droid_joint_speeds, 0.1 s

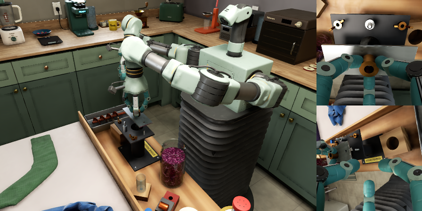R joints 94 63 -56 122 -106 96 -5, 450 -214 279, 41 50 -76, -62 -46 -64, 32, tips 0 -24 146, 21 12 146, -21 12 146. L joints 109 6 -86 76 -118 126 -32, 503 -23 226, 0 2 -100, 51 -86 -2, 20, tips 0 18 145, 16 -9 146, -16 -9 146. Torso joints 280. Base. Camera 841 647 725, -46 -71 -54, -84 54 1

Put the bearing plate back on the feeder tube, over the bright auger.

[0.00, 0.00, 0.00, 0.00, 0.00, 0.00, 0.00, 0.77, 0.000, 0.000, 0.000, 0.000, 0.000, 0.000, 0.000, 0.000, 0.000, -0.15, 0.03, -0.01, 0.13, -0.05, -0.12, 0.15, 0.96, 0.000, 0.000, 0.000, 0.000, 0.000, 0.000, 0.000, 0.000, 0.000, 0.000, 0.000, 0.000, 0.00]
